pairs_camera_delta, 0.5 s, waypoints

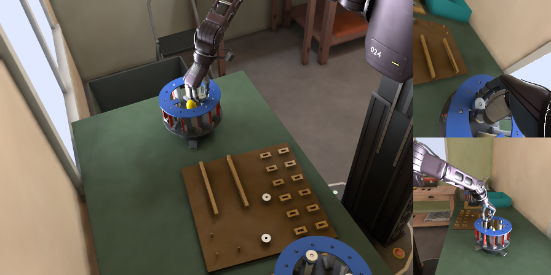R -14 -131 1249, 20 60 78, -71 63 -31, 17, tips 12 24 104, 20 54 105, 6 54 106, -9 35 47, -18 35 43. Base. Camera 1853, -9 -68 -73

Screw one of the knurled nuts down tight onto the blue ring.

position x=+0 y=-1 z=+2 rotation rx=+6.0 ry=+41.3 rz=+44.8 grip=-15 thumb thumb_x=+3 thumb_y=+15 thumb_z=-5 index index_x=-1 index_y=-6 index_z=-2 middle middle_x=+0 middle_y=-9 middle_z=-3 ring ring_x=+0 ring_y=+0 ring_z=+0 little little_x=+0 little_y=+0 little_z=+0 | base forward=+0 left=+0 turn_left=+0.0
